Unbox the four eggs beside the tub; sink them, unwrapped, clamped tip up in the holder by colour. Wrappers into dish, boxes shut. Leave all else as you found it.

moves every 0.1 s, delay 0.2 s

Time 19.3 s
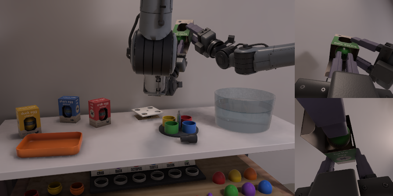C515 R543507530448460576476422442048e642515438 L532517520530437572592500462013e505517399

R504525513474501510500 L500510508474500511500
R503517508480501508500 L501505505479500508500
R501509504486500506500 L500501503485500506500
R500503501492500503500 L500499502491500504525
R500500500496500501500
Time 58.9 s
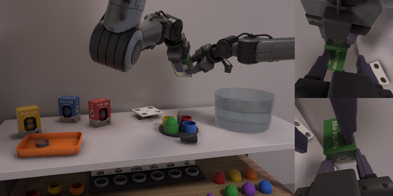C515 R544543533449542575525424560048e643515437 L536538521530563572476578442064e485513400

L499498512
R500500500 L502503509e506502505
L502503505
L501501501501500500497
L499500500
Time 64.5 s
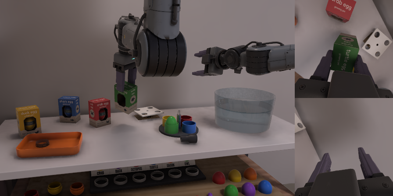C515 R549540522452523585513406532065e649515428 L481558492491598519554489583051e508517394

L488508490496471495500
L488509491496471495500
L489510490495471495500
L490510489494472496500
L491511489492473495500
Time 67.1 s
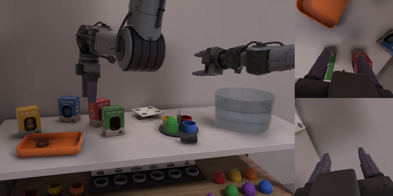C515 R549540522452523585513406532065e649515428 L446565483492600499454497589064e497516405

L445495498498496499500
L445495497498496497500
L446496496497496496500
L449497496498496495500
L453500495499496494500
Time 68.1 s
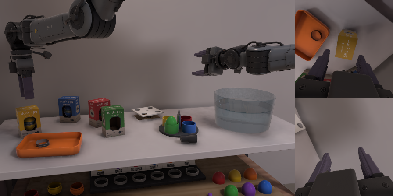C515 R549540522452523585513406532065e649515429 L396563480505600493443509582064e467499430

L500499500500500500500
hold
L500501500
L500508499
L499514499500500500497
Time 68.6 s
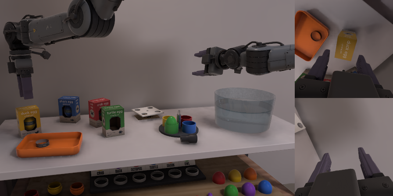C515 R549540522452523585513406532065e649515429 L396563480505600493443509582064e466498430

L500518499
L499518499
L500517499
L500513499500500500497
L500507500
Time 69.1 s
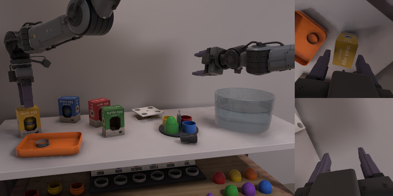C515 R549540522452523585513406532065e649515429 L396571479505600493443509582061e465497432

L499502500500500500497
hold
L500500500500500501497
hold
L501500500500500500497
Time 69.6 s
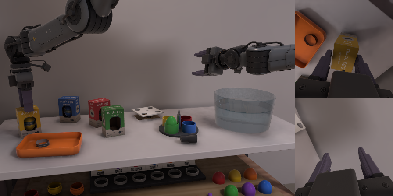C515 R549540522452523585513406532065e649515429 L396574479505600493443509582052e464496432

hold
hold
hold
L500490501500501500500
L500480503502503502500
L501475509505512507500
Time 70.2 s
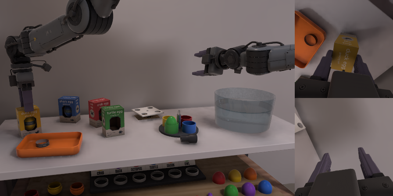C515 R549540522452523585513406532065e649515429 L396574479505600493443509582051e464496432

L505476515508521512500
L508478520511526516500
L508481521512527519500e527522474
L509484520511526520500
L510484520511526521500
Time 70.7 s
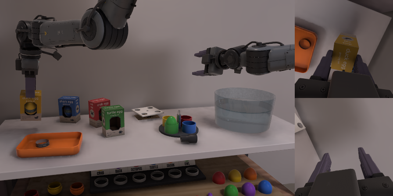C515 R549540522452523585513406532065e649515429 L398561487484598508474488596051e475505425

L513484521512525522500
L516484520512524522500
L519484519512525522500
L522484519511525523500
L529486518509525522500
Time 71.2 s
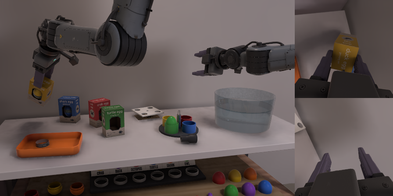C515 R549540522452523585513406532065e649515429 L405552497458581542529468590051e486514408

L535487517508526522500
L539488517506527522500
L544490516503527522500
L549492515501527522500
L553494514500527522500
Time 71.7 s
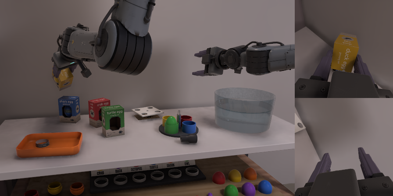C515 R550540522452523585513406532065e649515429 L421545506458556571575478562051e489514389

L556496513499527522500
L557496512499527522500
L559497511500526522500
L560497510500526523500
L561497510501526524500
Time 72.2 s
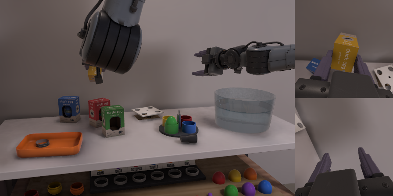C515 R549540522452523585513406532065e649515429 L454541515481542589597521511051e485511378

L561497509503525524500
L560497508504524524500
L560497508505524525500
L559497507507523526500
L558498506508522526500
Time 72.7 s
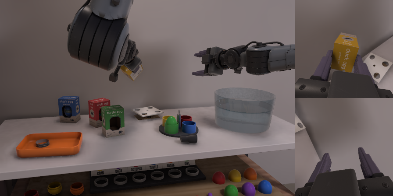C515 R550540522453523585513406532065e649515428 L487540519506535593573562471051e480509378

L557498506510521526500
L555498506511520526500
L553498504511519526500
L549498504511517524500
L537499503508513518500
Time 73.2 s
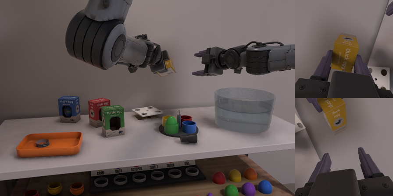C515 R549540522453523585513406532065e649515428 L516539523526529592525590465051e477510386

L524500502506508512500
L512500500503504506500
hold
L500499500
L499499501500500500500
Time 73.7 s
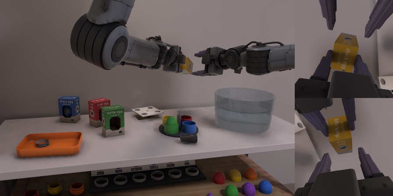C515 R549540522453523585513406532065e649515428 L534538524537526589490597476051e478511393

R500500501
R497502507 L500500500
R493504513500500500495
R490505517
R490506518499500500500
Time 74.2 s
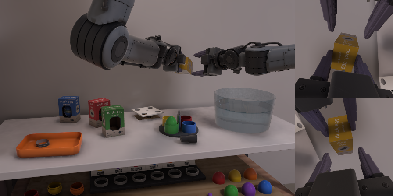C515 R549541524452523585513406532065e648515429 L534538524537526589490597476051e478511393

R490505517
R492504515499500500495
R495503508
R499501502500500500495
hold
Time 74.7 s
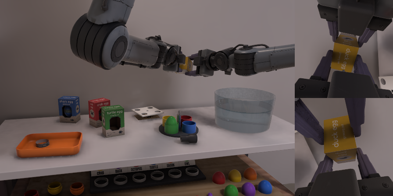C515 R544543532453523585513406533056e641516435 L534538524537526589490597476051e478511393

R501500500500500500495
R500500500
hold
hold
R500502500497500501495 L499500500503500499500
R501503500494500502500 L499500499506500498500
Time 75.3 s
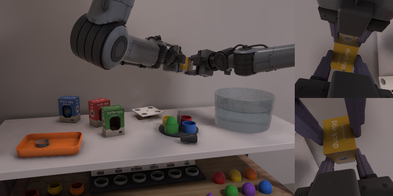C515 R543543533453523585513406533049e641516436 L534538524537526589490597476050e478511393

R501504500492500503500 L499499498508500497500
R501505500491500504500 L499500498510500496500
R500505500489500504500 L498500497512499495500
R500505499488500505500 L498500497512499495508
R500505499488501505500 L499500497512500496500
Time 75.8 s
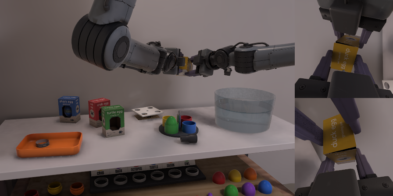C515 R544545533452530582517411543049e641516436 L533538524538514591495599487052e479511391

R500505499489501506500 L498500498512500496508
R499504498489500505500 L499501498511499496500
R498503496489499505500 L499501499510499496497
R498502497492499505500 L500501500508500497500
R498501498494499504500 L500502500506500498510
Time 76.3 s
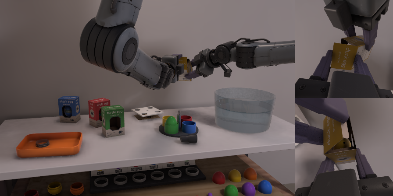C515 R544548533450542576524422558049e641516436 L532538522538492592503600508052e483513391

R498500497496499503500
hold
L500501502500500500500
L500500501
hold
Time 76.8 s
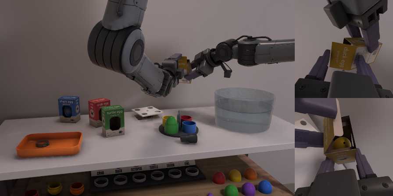C515 R543550532447548570528432568049e642516436 L532538521537479591508598519063e486514392

hold
hold
R499497502504500499500 L496505489501499501497
R498493503508499497500 L493510480
R499492501509499496500 L493508480499500501500
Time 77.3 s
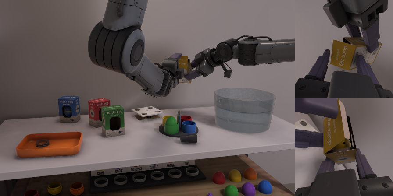C515 R543549532447547570528431567048e642516436 L532538521537479590508598520063e486514393

R500490502510500496500 L494499488496500500500
R501488504511500496500 L496487496489500495500
R501486504512500496500 L499476500481500489497e495494479
R502484504512500495500 L500464504473500481500
R501483504513500494500 L501456504467500475497
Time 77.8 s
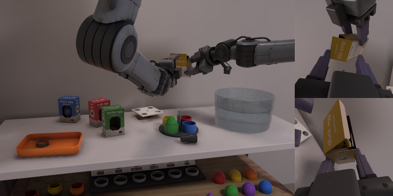C515 R543544534449537578521418553048e642516437 L529537514536488593512599508057e483512384

R500483505513500495500 L501457503467499472500
R500484504512500495500 L500464501469496472497
R502483504511501495500 L501474503473493474500
R501483504511501496500 L502483507475490475497
R501483504510500497500 L504488512475487476500
